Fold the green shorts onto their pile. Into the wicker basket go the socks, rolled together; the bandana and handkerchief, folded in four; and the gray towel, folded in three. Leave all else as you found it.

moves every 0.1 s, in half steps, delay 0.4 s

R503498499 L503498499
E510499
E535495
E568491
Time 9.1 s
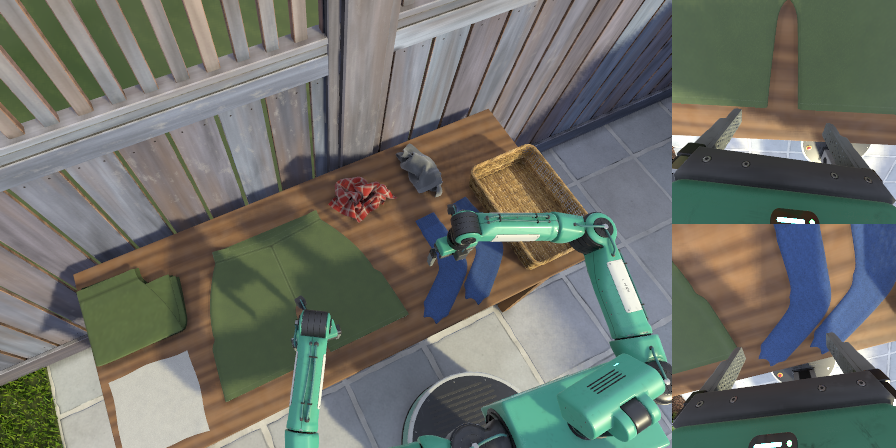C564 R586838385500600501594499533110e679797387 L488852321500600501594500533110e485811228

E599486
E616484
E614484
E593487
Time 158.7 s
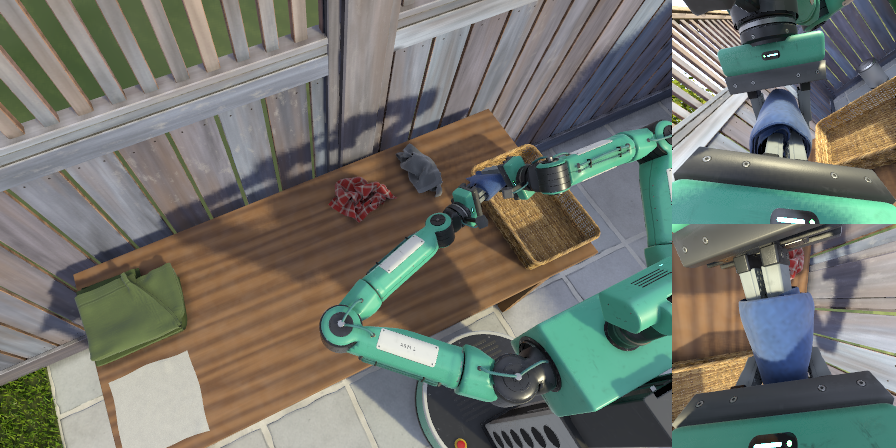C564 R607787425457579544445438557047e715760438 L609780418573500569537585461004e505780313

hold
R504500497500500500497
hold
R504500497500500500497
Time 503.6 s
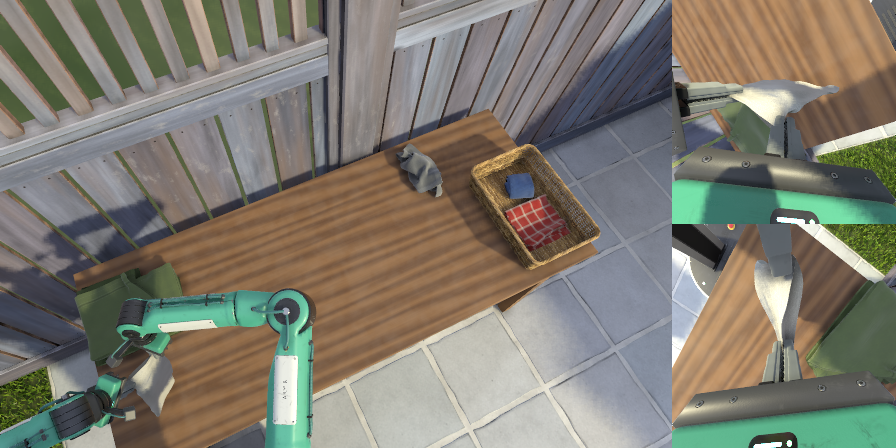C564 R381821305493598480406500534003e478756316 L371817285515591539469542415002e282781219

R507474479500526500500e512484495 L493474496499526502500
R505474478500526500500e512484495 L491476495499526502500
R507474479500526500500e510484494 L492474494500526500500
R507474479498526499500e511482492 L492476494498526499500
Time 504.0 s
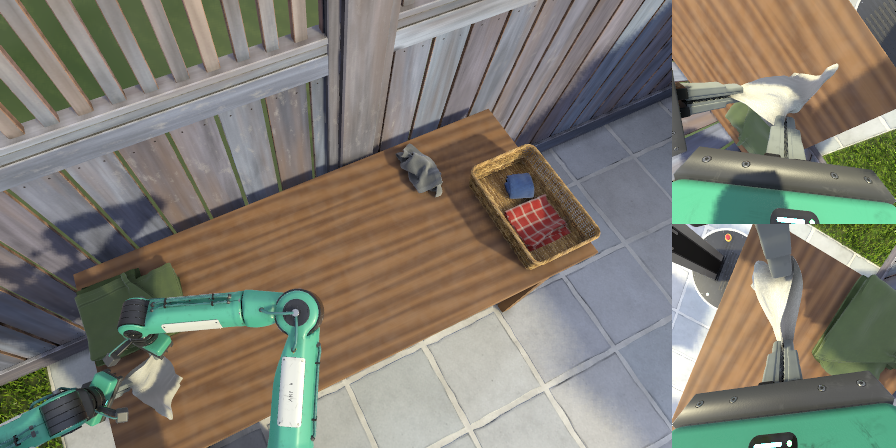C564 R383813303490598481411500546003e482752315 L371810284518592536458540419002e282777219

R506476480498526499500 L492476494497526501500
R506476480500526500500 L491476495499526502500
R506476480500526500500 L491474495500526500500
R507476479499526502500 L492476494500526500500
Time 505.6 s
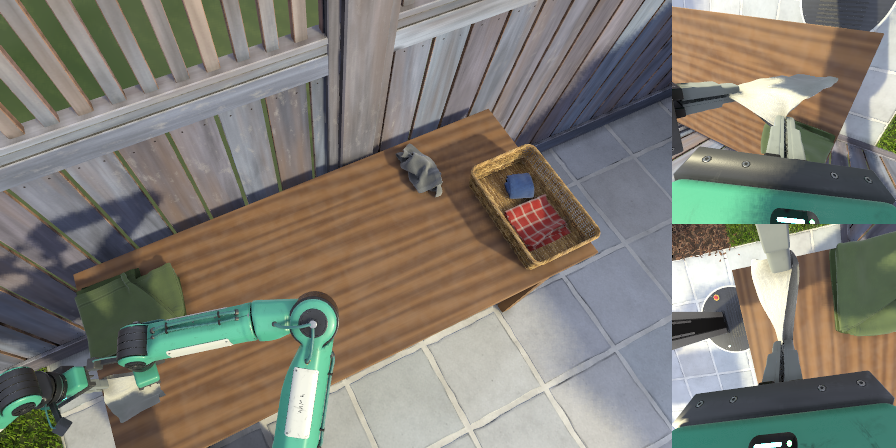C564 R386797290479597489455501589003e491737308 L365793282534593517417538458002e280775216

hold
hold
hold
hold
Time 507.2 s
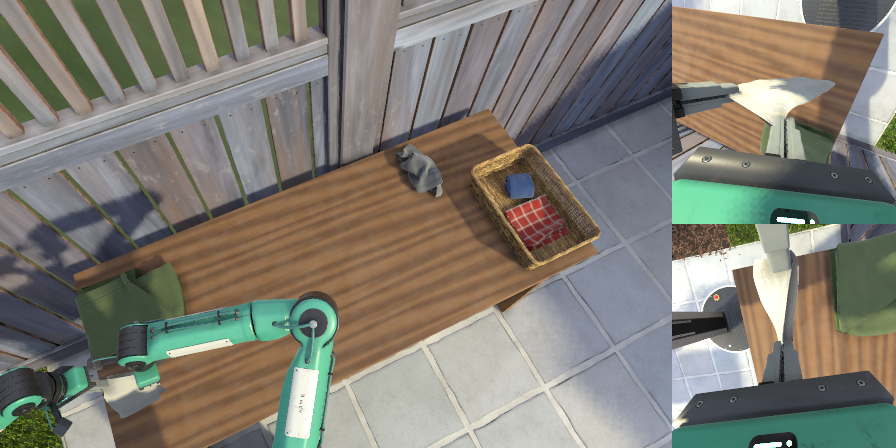C564 R387797290479597489455501589003e491738308 L365794281534593517417538458002e280775216

hold
R499494497 L498498499499500502500
R497490496 L493498501
R494484495503500499500 L487498502498500504500
R490480493 L485496503498500504500
R492482494 L487496502498500504500
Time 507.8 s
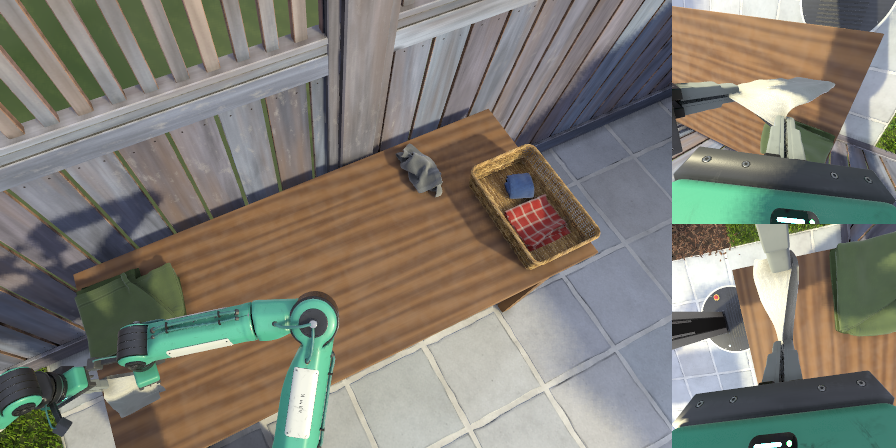C564 R386797290479597489455501589003e491738308 L365794281533593517417538458002e280775216

R496486495 L490496502498500504500
hold
L498498499
hold
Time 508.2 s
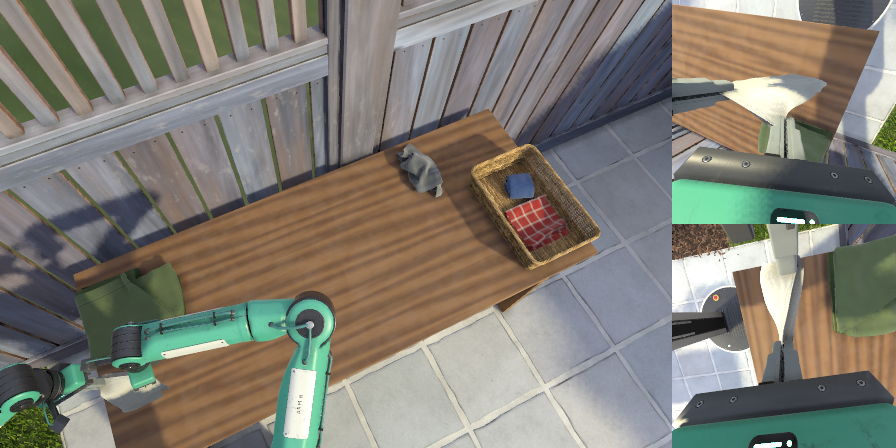C564 R384794289480597490455500589003e488736308 L362793283532594515417535458002e280775216

hold
hold
hold
B500499500
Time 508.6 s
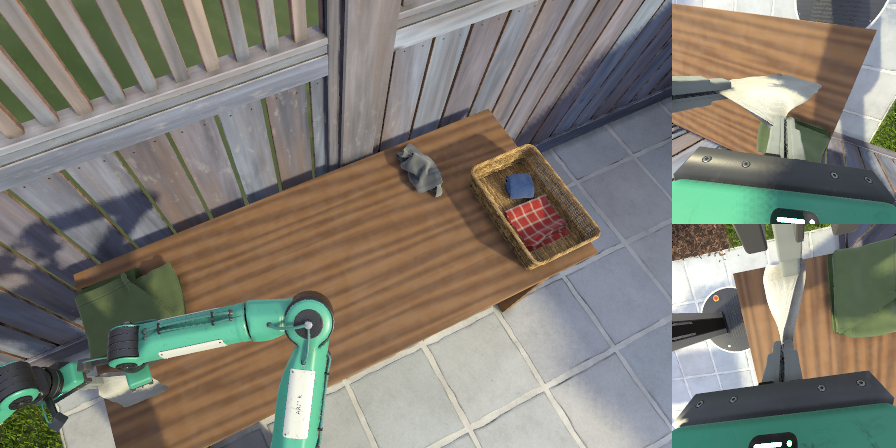C564 R384793289480597490455500589003e488735308 L361793283531594515416534458002e280774216

B500496500
B500492500
B500488500
B500485500
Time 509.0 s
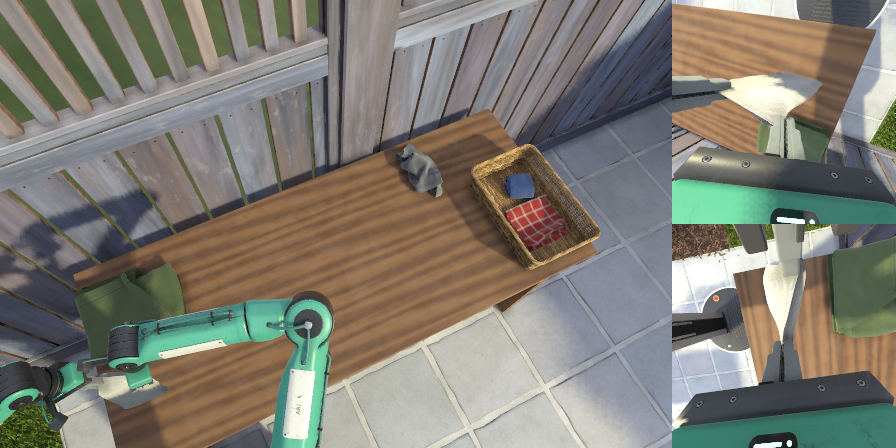C564 R384793289480597490455500589003e488735308 L361793283531594515416534458002e281774216

B500481500
B500477500
B499474500
B499470500
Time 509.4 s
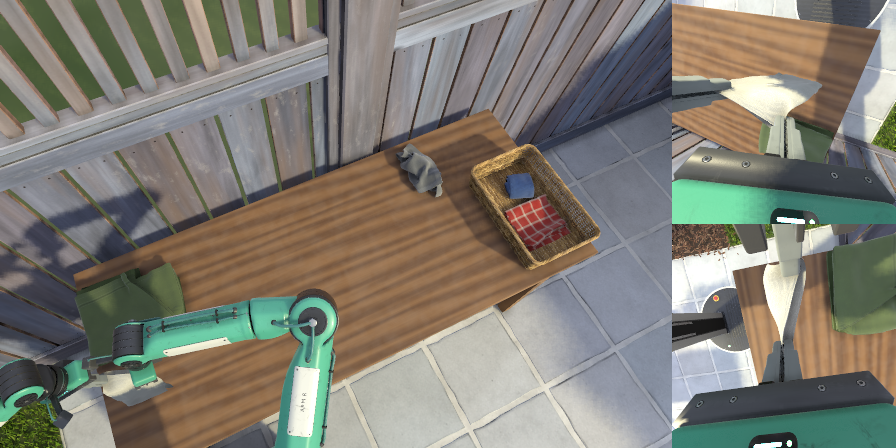C564 R387793290480597490455500589003e491735309 L365793285531594515416535458002e283774217

B500466500
B500464500
B499461499
B499457499
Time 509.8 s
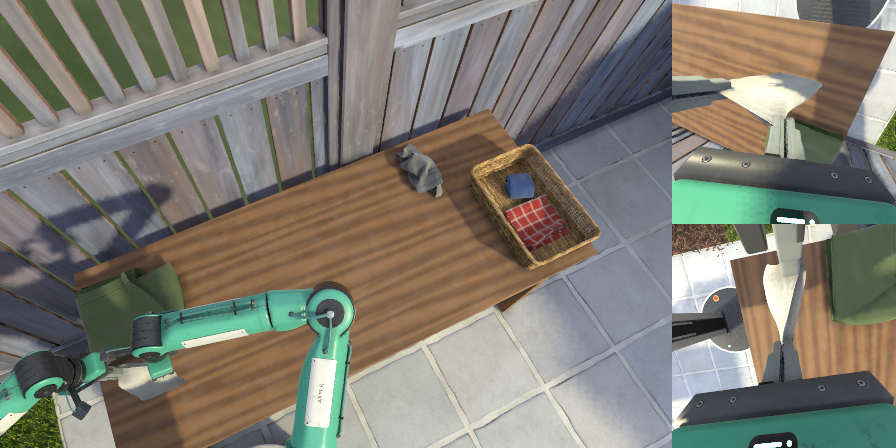C564 R397793296480597490455500589003e502735315 L375793290531594515416535458002e294774223

B500453500
B500451500
B500448500
B499445500
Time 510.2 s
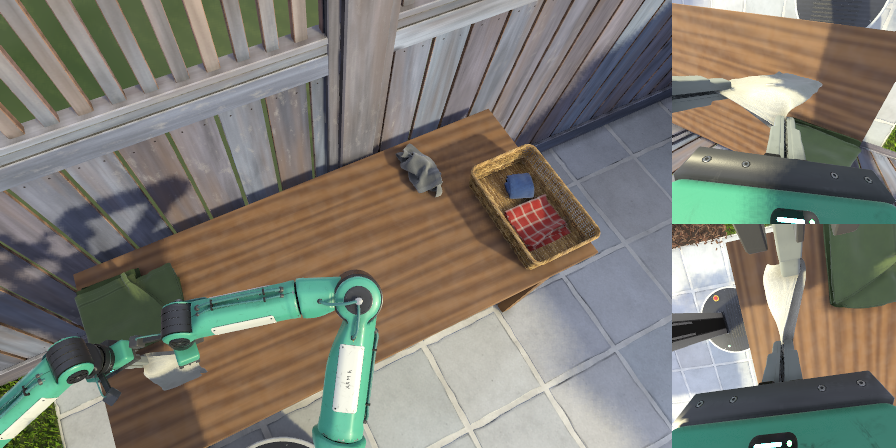C564 R412793303480597490455500589003e517735322 L390793297531594515416535458002e309774230

B499442500
B499440499
B500438500
B500436500
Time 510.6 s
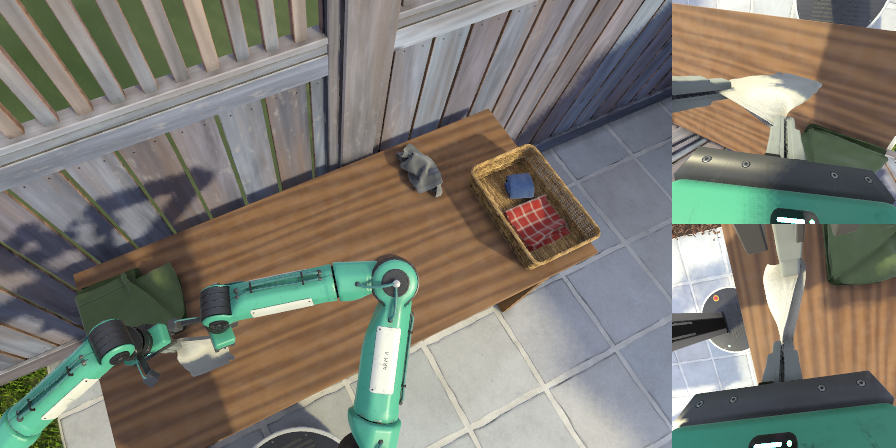C564 R429793312480597490455500589003e531735329 L407793306531594515416535458002e323774238

B499433500
B499432499
B499430500
L501498498 B499428500
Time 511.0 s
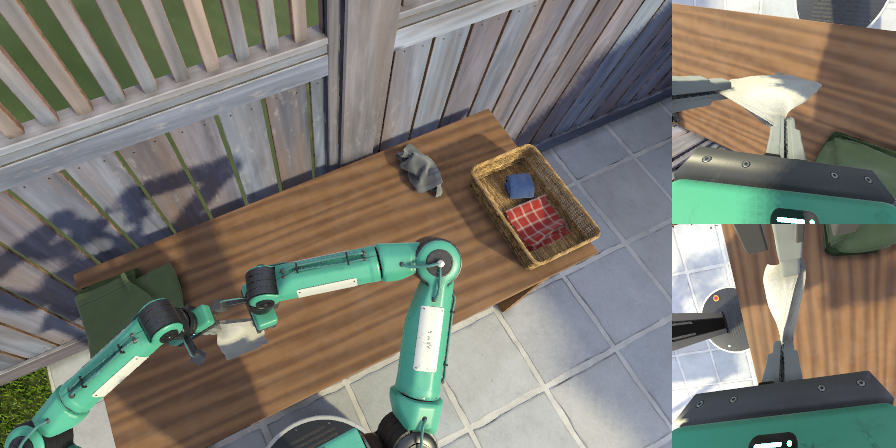C564 R456793325480597490455499589003e560735344 L433793319531594515416535458002e352774252

B499427500
B499426499
B499424499
B499423500
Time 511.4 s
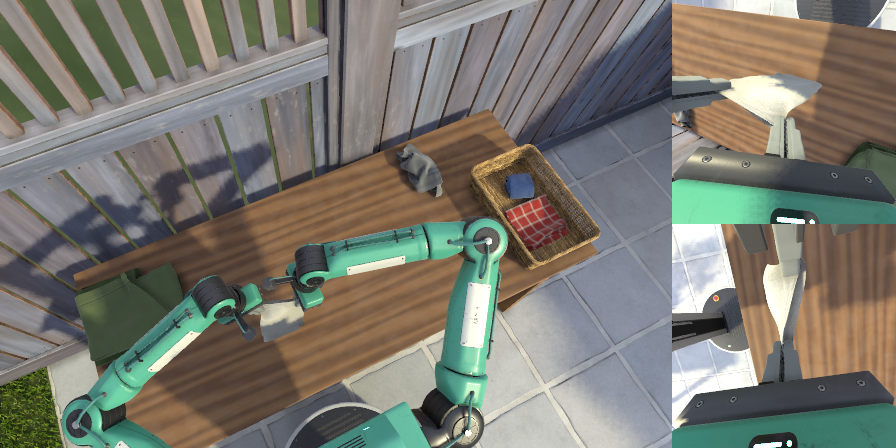C564 R482793338480597490455499589003e587735357 L460793332531594515416535458002e379774266

B500423500
B500422500
B499422499
B499422500
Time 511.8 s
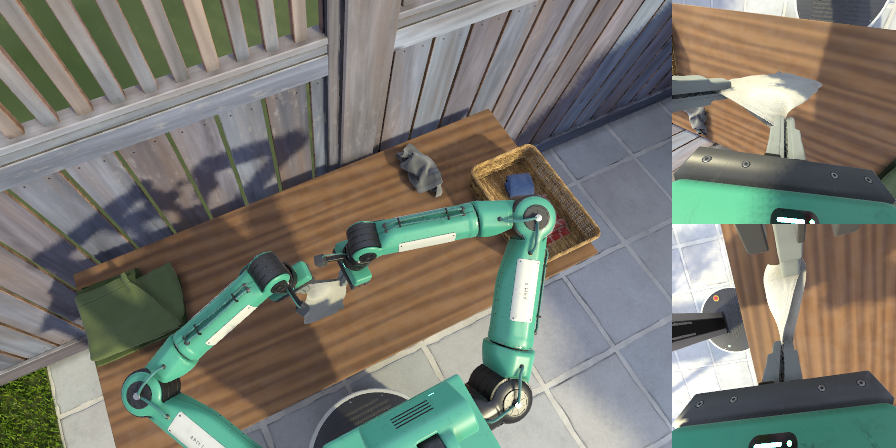C564 R511793353479597490455500589003e616735371 L489793347531594515416534458002e408774280

B499422500
B499421500
B499422499
B499423499
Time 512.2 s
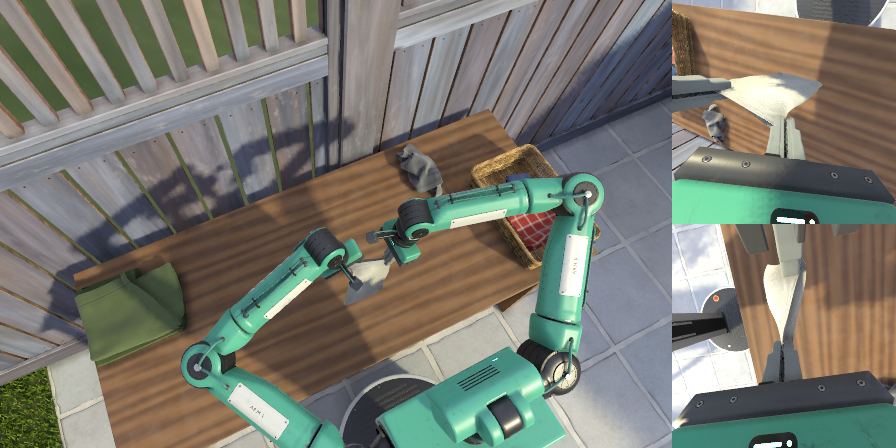C564 R541793368479597490455500589003e645735386 L519793362531594515416534458002e437774295

B499424500
B499425500
B499425499
B499427499
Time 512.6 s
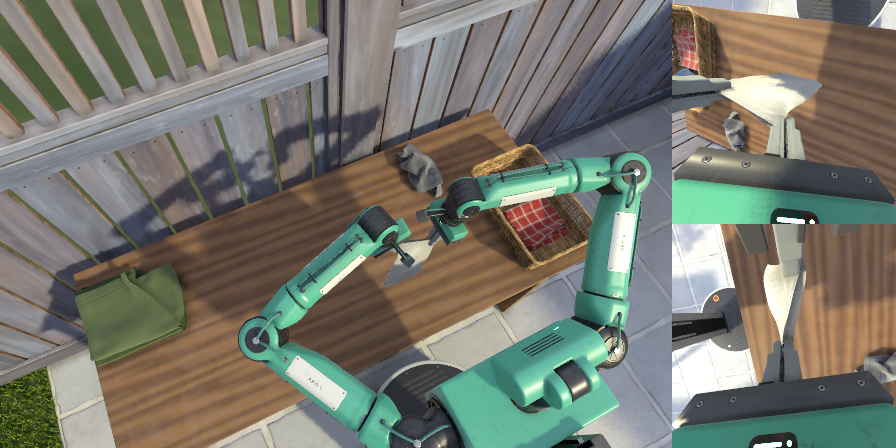C564 R571793383479597490455500590003e675735401 L549793377531594515416534458002e467774310

B500428500
B500430500
B499431500
B499433500
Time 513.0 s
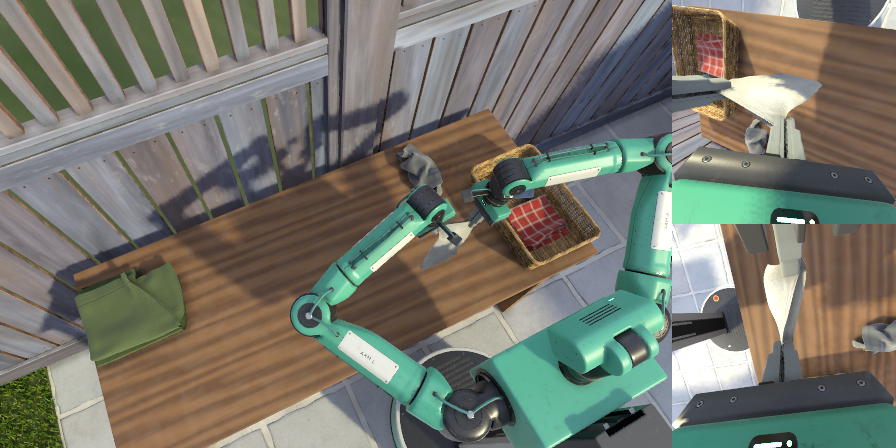C564 R600793396479597490456500590003e704735415 L577793391531594515416534458002e496774324

B499436500
B500438499
B500439500
B500442500
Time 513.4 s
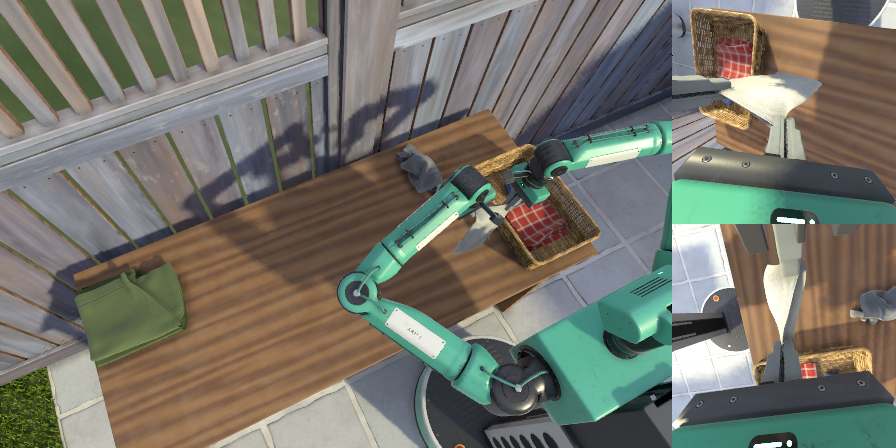C564 R626793410479597490456500590003e730735428 L604793404531594515416534458002e522774337

B499445500
B499448499
B499450500
B499454500
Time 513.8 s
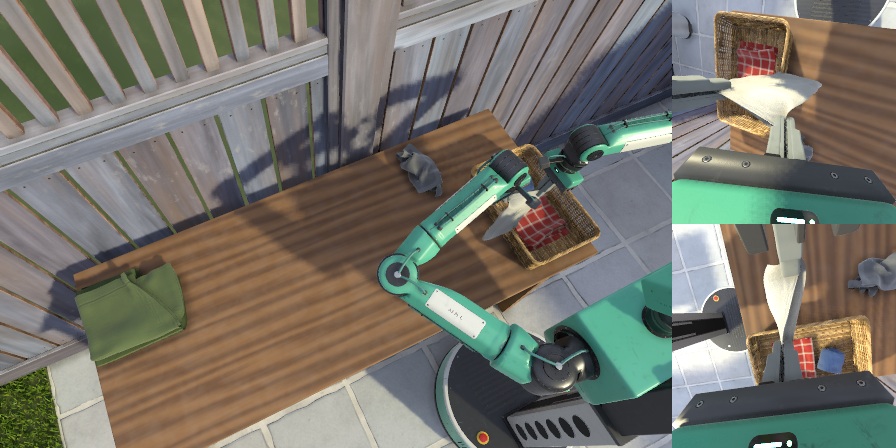C564 R647793420479597490456500590003e748735436 L624793414531594515416534458002e540774346

B500457500
B500460500
B500463500
B499466500
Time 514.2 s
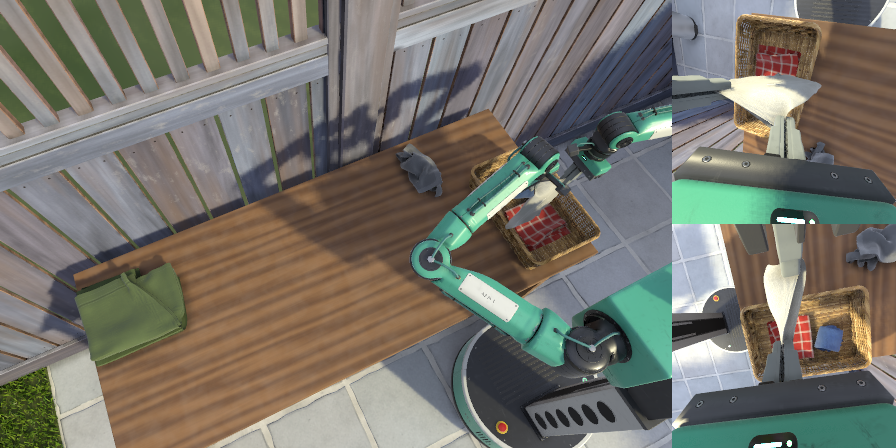C564 R667793429479597490456499590003e768735446 L644793424531594515416534458002e560774356

B499470499
B500474500
B500477500
B500481500
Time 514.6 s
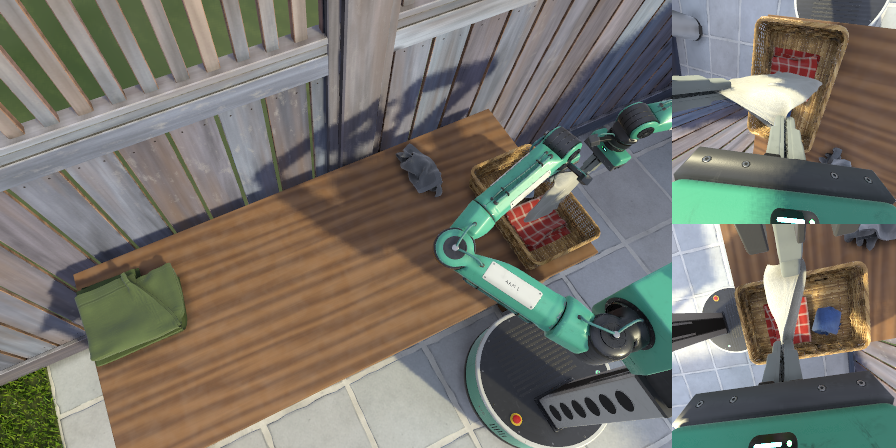C564 R681793437479597490456500590003e784735454 L659793431531594515416534458002e575774364

B500485500
B500488500
B500491500
hold
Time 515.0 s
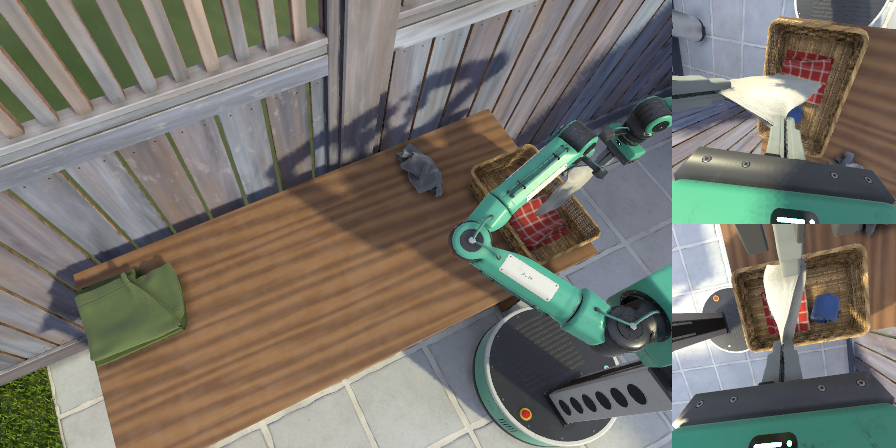C564 R692793442479597490456500590003e796735460 L669793437531594514416534458002e588774370

hold
hold
R497498496 L497498496500500500500
hold
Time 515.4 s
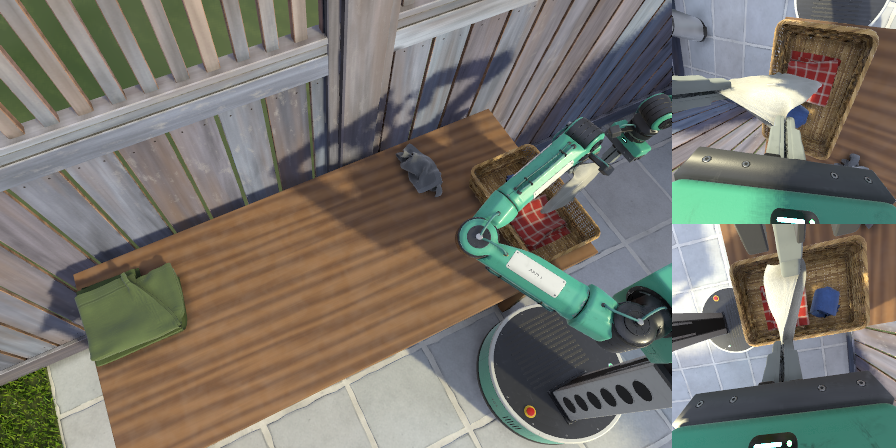C564 R696793444479597490456499590003e799735462 L673793438531594515416534458002e591774372

hold
hold
hold
hold
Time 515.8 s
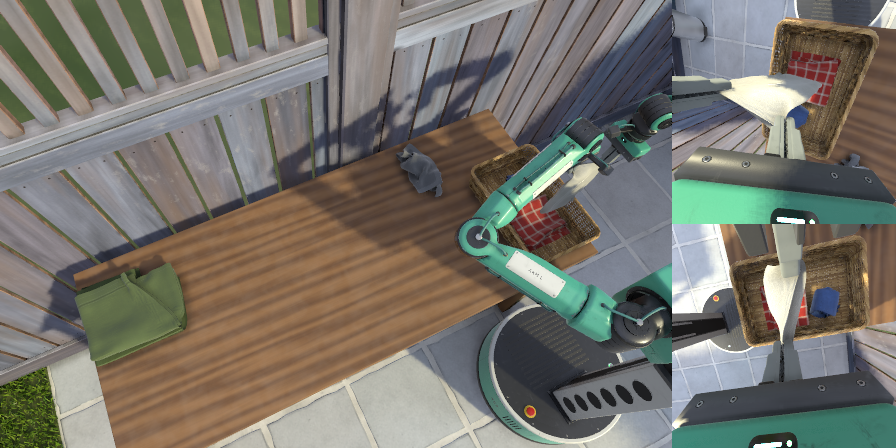C564 R695793444480597490456500590003e799735462 L672793438531594514416535458002e591774372

hold
R500502504 L498502504
R495508511 L494508512
R487514521 L487514521499500502500
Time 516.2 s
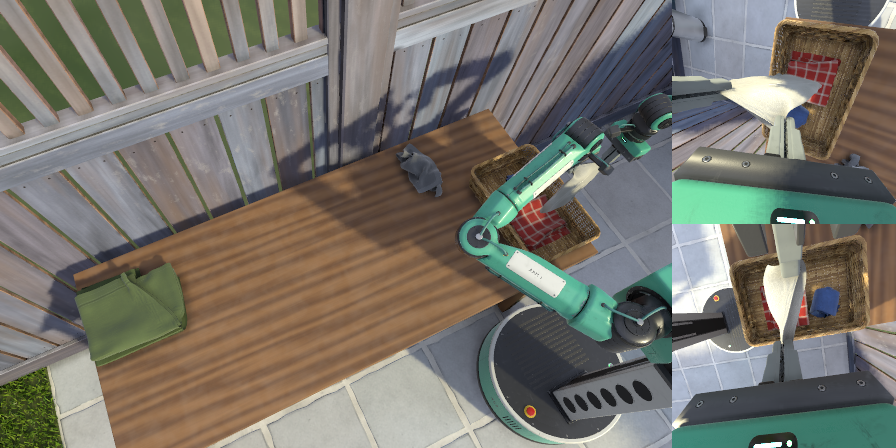C564 R695793444480597490456500590003e799735462 L672793438531594514416534458002e591774372

R484516528 L484518528
R483518529499500502500 L483518529501498503500
R483520529 L483518529501498503500
R481518529e480512508 L483518529
R482518527 L483518529500500504500
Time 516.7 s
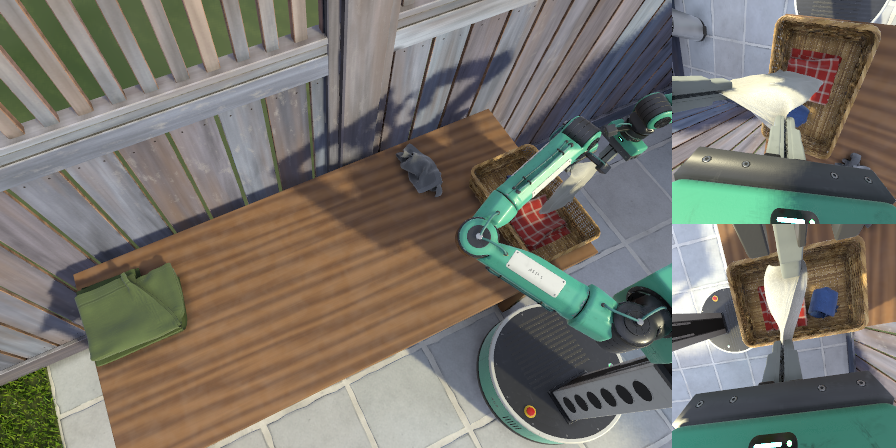C564 R693795446480597490456500590003e798737462 L671795441531594514416534458002e591775372

R482518527500498500500 L484518528
R484520528 L486520527
R486526522 L488526523
R488530519 L491532518
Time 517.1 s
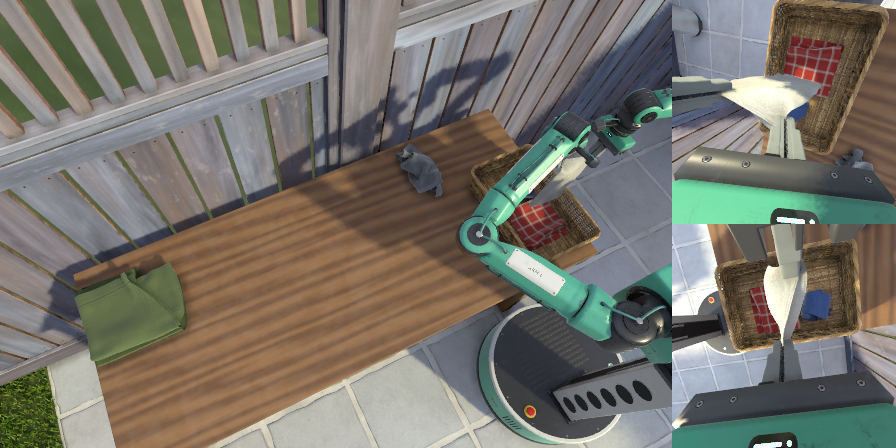C564 R689800454479597490456500590003e793740465 L667800449530594514415533458002e593778375

R492534516e489520508 L491534513
R493534514e490518506 L493534514
R494536512e490518506 L493536514e503512504
R495536511e489520508 L494536512
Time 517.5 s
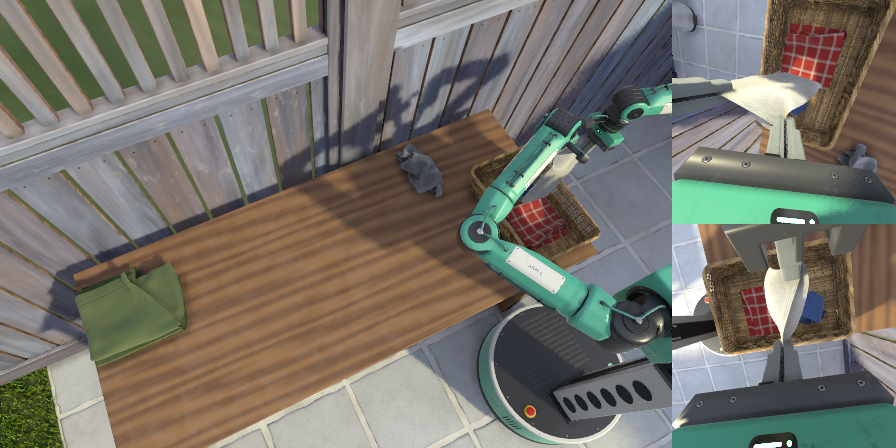C564 R685805459479597489455501589003e790745467 L664805454528595514415532458002e594781376

R498536504499500502500e494520508 L498536504
R503536495 L503536495
R507536486 L507534486
R510532480 L510532480
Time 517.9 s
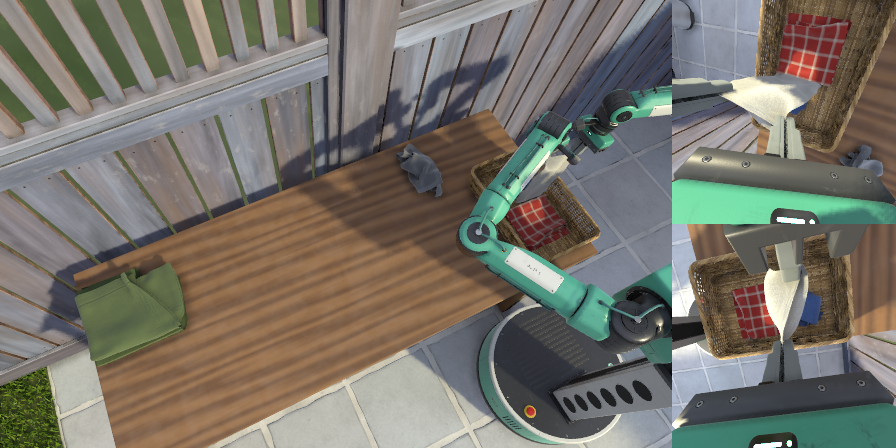C564 R684813463479597489455500589003e788748468 L662813458528595514415531458002e594784376

R513528475 L513530475
R514526471 L514528471
R515526470 L515526470
R517528471 L515528470
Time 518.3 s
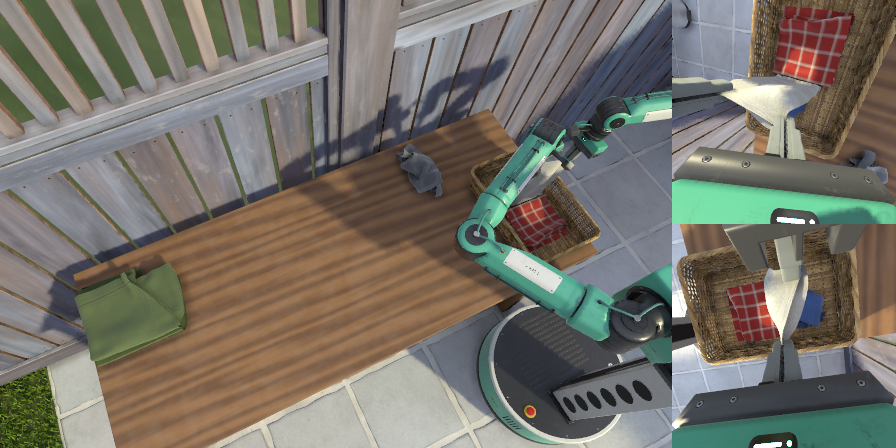C564 R684821462479597489455500589003e788751469 L662821457528595514415532458002e593788375

R514526471e502504501 L514526471
R514526471 L514526473
R515528470 L513528471
R514530471 L513530471
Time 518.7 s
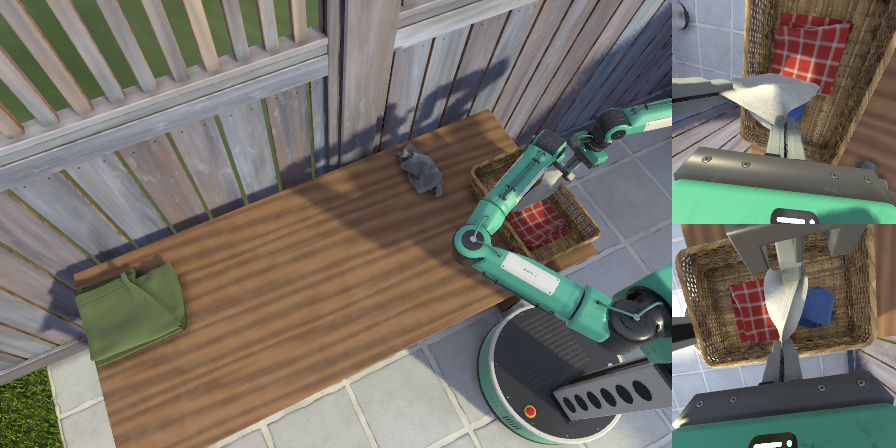C564 R687827456479597489455500589003e790753470 L665827451528595514415532458002e591791372

R514528473 L514528473
R514528471 L514528473
R514528471 L514528473
R514528471 L514528471
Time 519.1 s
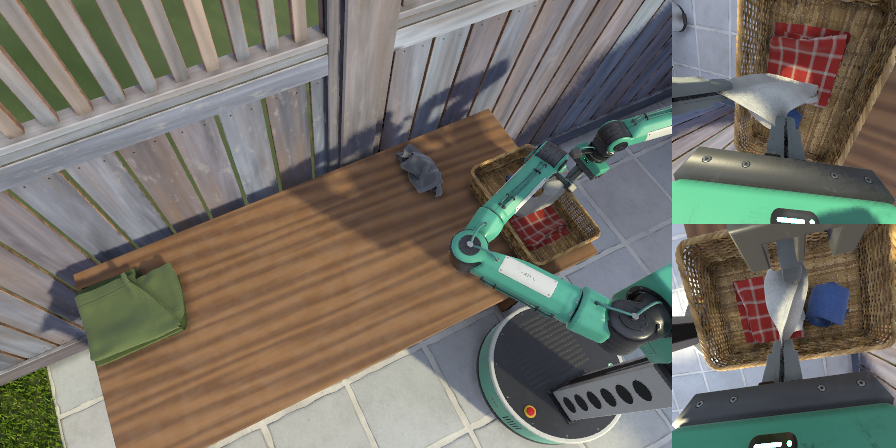C564 R690834451479597489455500589003e791754470 L668833445528595514415532458002e590795369

R515528474e493506501 L514530471
R514528471 L514530473
R514528471 L514528473
R514528471 L514528473
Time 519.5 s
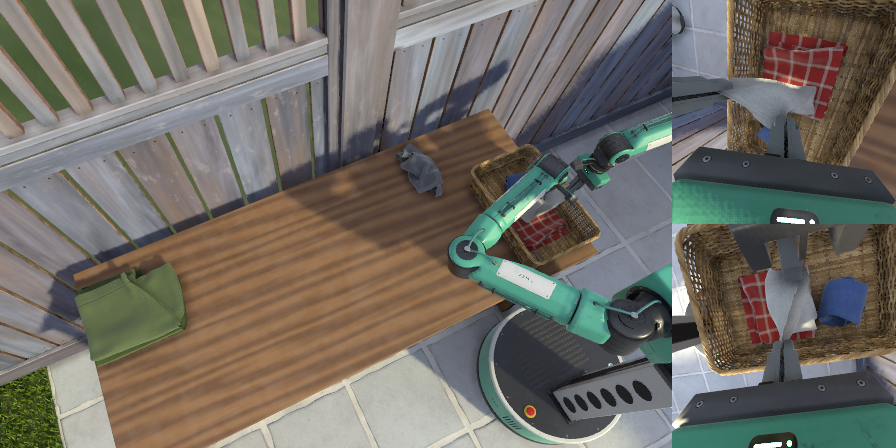C564 R692839446478597489455500589003e791756470 L670839441528595514415532458002e590798367

R514528473 L514528473e499510493
R514528473 L514530473
R514528473 L514530473
R514528473 L514528473
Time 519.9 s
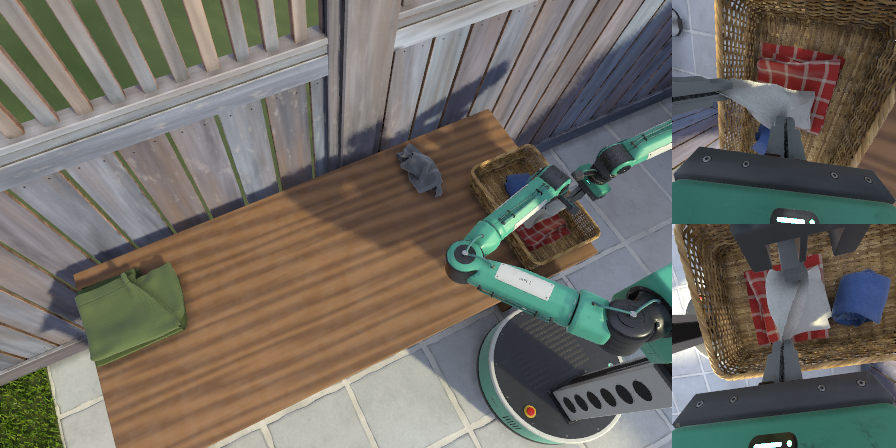C564 R695846440478597489455500589003e790758471 L673846435528595514415532458002e589801365

R512524477 L511522479
R511516483 L508516484
R506506492 L503508490
hold
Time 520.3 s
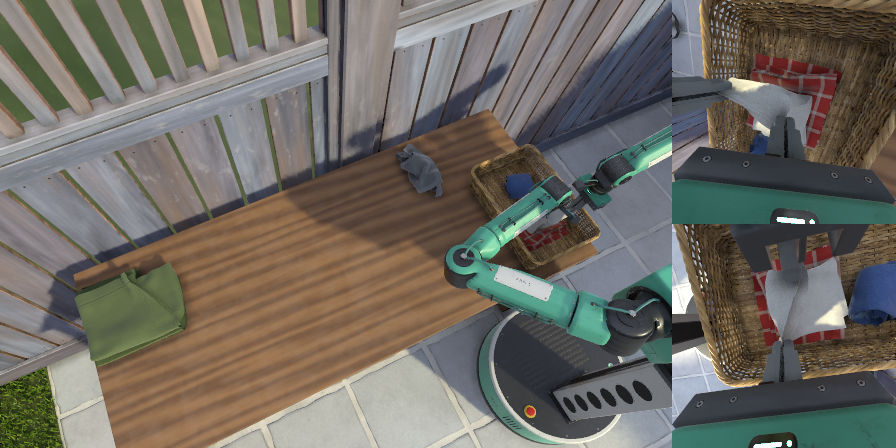C564 R698853435478597489455500589003e789761471 L676853429528595514415532458002e589805363

R501498498
hold
hold
R499498502 L501498503499498502500
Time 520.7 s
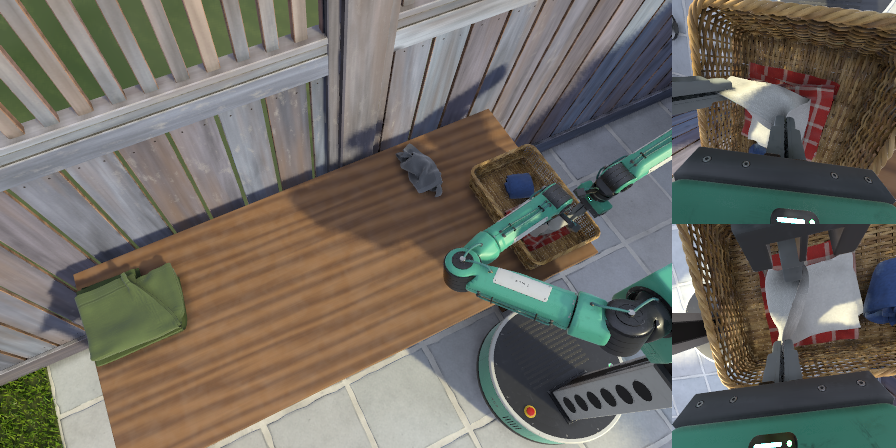C564 R699856432478597489455500589003e788763472 L678856427528595514415532458002e589806362

R496498507500502500500 L498498508
R495500515 L494498517
R492500521e494500499 L491500522499500502500
R488502523498500499500 L490502524497500501500
R487504525 L487504525497500501500
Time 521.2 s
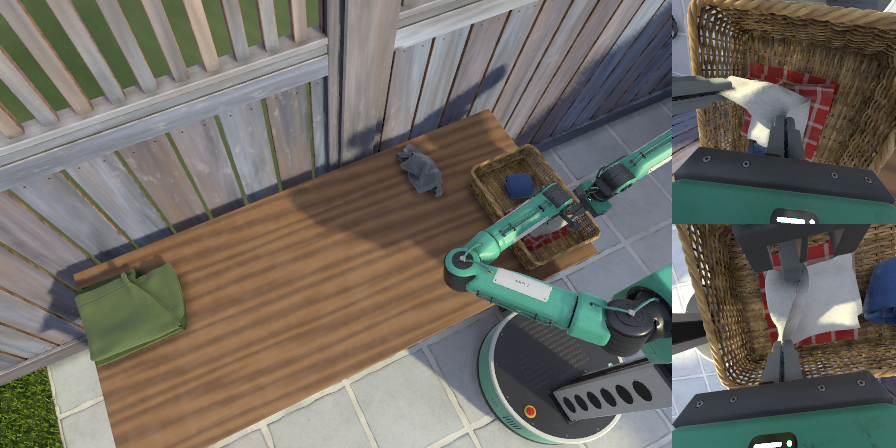C564 R699856432478597489455500589003e788763472 L677856427528595514415531457002e589806362

R488506523496500498500 L486506524497500501500
R486506522496500498500 L486506524497500501500
R486508522496500498500 L486508524496500500500
R487512520496500498500 L486510524496500500500
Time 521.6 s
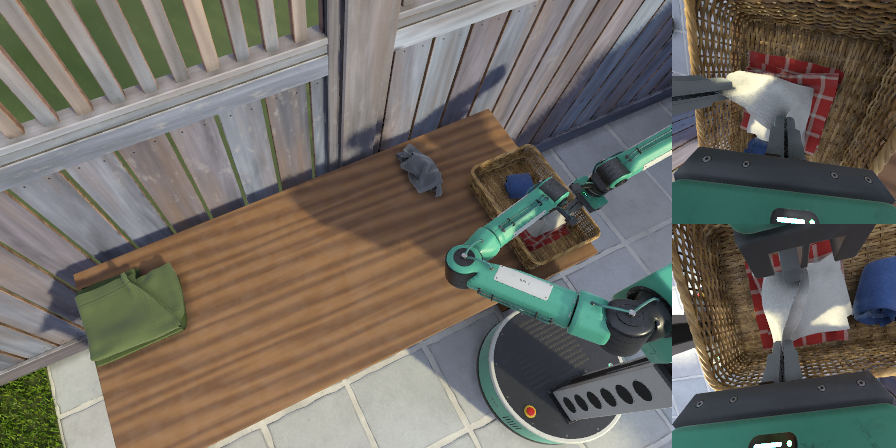C564 R697857437479597488455501590003e788763472 L675857432527595512415530456002e590806364

R490514520496500498500 L488514523496500500500
R490516520496500498500 L489516521496500500500
R490516520496500498500 L488516519494500499500
R489518517495500497500 L488516519494500499500
